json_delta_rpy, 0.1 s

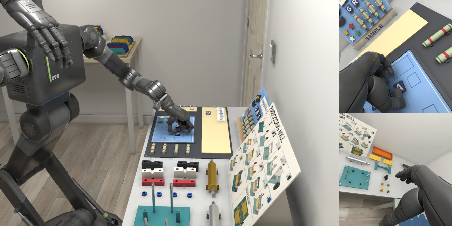R 425 -408 549, -1 0 -100, 100 0 -1, 96, tips 15 -12 123, 21 106 124, 4 106 125, -13 107 122, -28 104 102. L 445 267 5, -1 0 -100, -94 -35 1, 18, tips 17 -24 106, 17 -70 107, 6 -43 74, -10 -40 66, -22 -39 60. Base. Camera 1080 -1048 818, -42 80 -44, 89 45 -2

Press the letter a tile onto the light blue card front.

{"left": {"position": {"x": 1.8, "y": 0.5, "z": -1.7}}}
